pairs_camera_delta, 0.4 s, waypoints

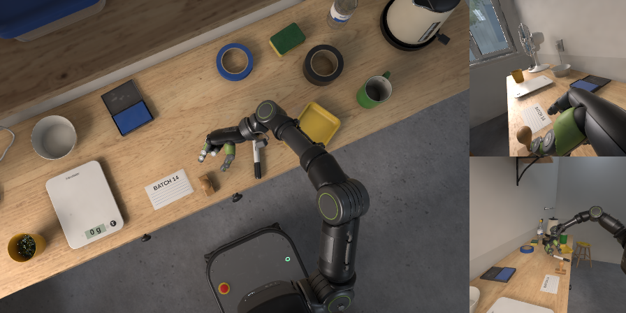R -62 16 1251, -29 84 46, -94 -35 4, 33, tips 16 17 114, 17 83 113, 6 50 71, -12 46 64, -26 44 58. Camera 1344, 1 -11 -99

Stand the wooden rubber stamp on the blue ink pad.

position x=-19 y=+58 z=+33 rotation rx=+0.0 ry=-0.2 rz=-0.8 grip=+1 thumb thumb_x=+0 thumb_y=+0 thumb_z=+0 index index_x=-1 index_y=+0 index_z=+0 middle middle_x=+0 middle_y=+0 middle_z=+0 ring ring_x=+0 ring_y=+0 ring_z=+0 little little_x=+0 little_y=+1 little_z=+0
